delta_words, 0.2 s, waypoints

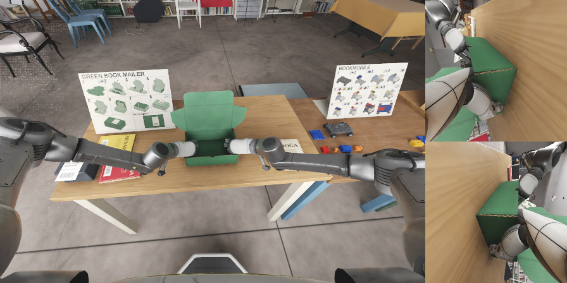R 105 658 520, -6 67 74, -100 -3 -6, 6, tips 17 39 133, 24 60 134, 7 62 134, -12 62 131. L -123 656 509, -15 65 75, -99 -10 -11, 4, tips 17 -39 133, 23 -59 134, 5 -59 133, -11 -58 130. Base. Head 0 50. Camera 680, 0 77 64, 100 0 0

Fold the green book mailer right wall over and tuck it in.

R down 12 away 3 tipaway 2 ccw 1 open 1t500499500i500501500m500501500r500501500 L down 2 away 2 tipaway 0 close 1t500501500i497499500m500499500r500499500 B500500500 E499500
